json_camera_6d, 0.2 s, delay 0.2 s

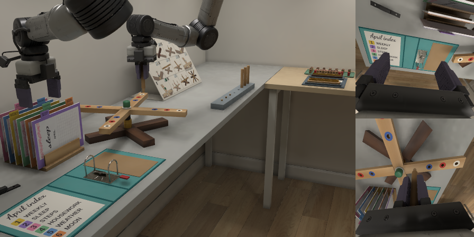R -125 -155 1433, 2 95 32, 99 3 -16, 13. L -366 -56 1071, 2 95 32, 44 -29 85, 94. Base. Camera 518, -2 -95 -32
{"right": {"position": [-0.125, -0.155, 1.433], "rotation": [0.158, -0.314, 0.936, 0.987, 0.031, -0.156], "gripper": 0.013}, "left": {"position": [-0.366, -0.056, 1.071], "rotation": [-0.899, -0.122, 0.420, 0.437, -0.292, 0.851], "gripper": 0.094}, "base": [0.000, 0.000, 0.000]}

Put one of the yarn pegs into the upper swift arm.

{"right": {"position": [-0.179, -0.138, 1.344], "rotation": [0.112, -0.314, 0.943, 0.994, 0.015, -0.113], "gripper": 0.000}, "left": {"position": [-0.365, -0.056, 1.071], "rotation": [-0.899, -0.122, 0.420, 0.437, -0.293, 0.850], "gripper": 0.094}, "base": [0.000, 0.000, 0.000]}
